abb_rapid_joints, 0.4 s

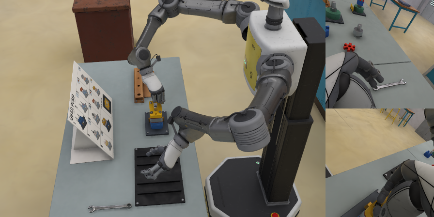R joints 83 45 -100 87 -43 51 99, 531 -33 115, -5 -2 -100, -42 91 1, 0, tips 18 39 122, 19 63 124, 7 47 74, -11 44 66. L joints 80 83 -99 126 -154 72 8, 596 382 158, 76 -27 -59, -18 -96 21, 68, tips 12 -9 134, 26 -93 135, 7 -93 135, -11 -44 71. Torso joints 768. Base. Camera 555 1336 1279, -2 -75 -66, -100 6 -3
T_ROB_R: MoveAbsJ [83.4,45.3,-99.7,87.5,-42.6,51.4,98.5], vmax, fine, tool0;
T_ROB_R: g_MoveTo 0.0;
T_ROB_R: Set_thumb [17.8,39.2,122.3];
T_ROB_R: Set_index [18.7,62.5,124.0];
T_ROB_R: Set_middle [7.0,47.2,74.1];
T_ROB_R: Set_ring [-10.6,44.4,65.9];
T_ROB_L: MoveAbsJ [80.1,82.6,-99.3,126.5,-153.9,71.8,7.5], vmax, fine, tool0;
T_ROB_L: g_MoveTo 67.7;
T_ROB_L: Set_thumb [11.7,-8.7,133.9];
T_ROB_L: Set_index [25.8,-92.5,135.5];
T_ROB_L: Set_middle [7.3,-92.6,135.1];
T_ROB_L: Set_ring [-10.7,-43.6,71.2];
Set_torso [768.0];
Set_base [0.0,0.0,0.0];

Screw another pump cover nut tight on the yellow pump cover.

T_ROB_R: MoveAbsJ [84.7,35.9,-98.4,74.9,-43.5,76.0,71.6], vmax, fine, tool0;
T_ROB_R: g_MoveTo 2.8;
T_ROB_R: Set_thumb [17.7,36.3,122.2];
T_ROB_R: Set_index [19.0,64.5,123.8];
T_ROB_R: Set_middle [7.0,47.3,74.1];
T_ROB_R: Set_ring [-10.6,44.5,65.8];
T_ROB_L: g_MoveTo 68.0;
T_ROB_L: Set_thumb [11.5,-8.2,133.8];
T_ROB_L: Set_index [25.7,-92.6,135.5];
T_ROB_L: Set_middle [7.2,-93.4,135.1];
T_ROB_L: Set_ring [-10.8,-43.2,70.6];
Set_base [-0.1,0.0,0.0];
